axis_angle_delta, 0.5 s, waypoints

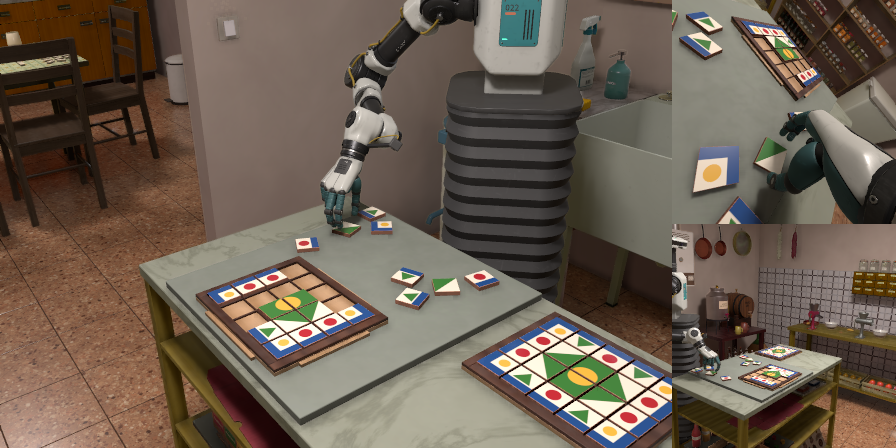R 286 -374 56, 0 0 -100, 93 -38 0, 60, tips 15 9 124, 24 84 125, 6 84 125, -10 40 66, -22 39 59. Base. Camera 1690 -73 751, -87 -20 -45, -21 98 -3

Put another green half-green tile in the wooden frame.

position: 0.0 0.1 -2.5; rotation: 0.13 -0.23 0.96 0.4; gripper: 6.0; thumb: 0.0 0.0 0.0; index: 0.0 0.1 0.0; middle: 0.0 0.0 0.0; little: 0.0 0.0 0.0
base: 0.0 0.0 0.0
